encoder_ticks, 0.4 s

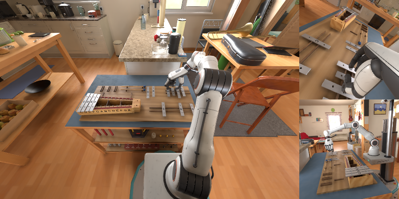R joints 16 40 68 -1 110 -141, 639 -37 779, -16 2 -99, 5 100 2, 11, tips 24 44 155, 24 90 157, 9 62 106, -14 57 94, -31 55 84. Torso joints 284. Base. Head 0 48. Camera 21 156 1349, 67 0 -74, 0 -100 0
2226,2499,2825,2037,3304,444,11,24,44,155,24,90,157,9,62,106,-14,57,94,-31,55,84,284,0,0,2048,2049,2593

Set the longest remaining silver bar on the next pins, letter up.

2265,2565,2730,1986,3367,396,11,24,44,155,24,90,157,9,62,106,-14,57,94,-30,55,84,284,0,0,2048,2050,2594
